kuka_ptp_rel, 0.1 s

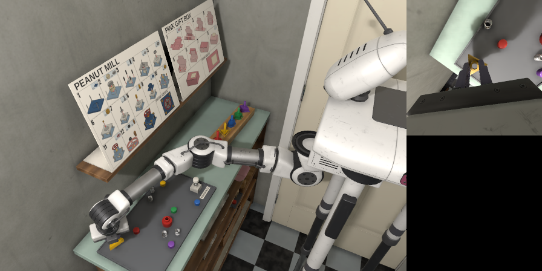R joints -16 97 -99 59 -96 93 -65, 760 423 75, 23 -20 -95, -65 -76 0, 21. Torso joints 609. Base. Camera 233 817 1015, 34 -69 -64, -90 -44 1

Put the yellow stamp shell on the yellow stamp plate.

PTP_REL {A1 3.99, A2 1.08, A3 0.57, A4 5.57, A5 0.43, A6 0.18, A7 1.09}
GRIP(0.0)
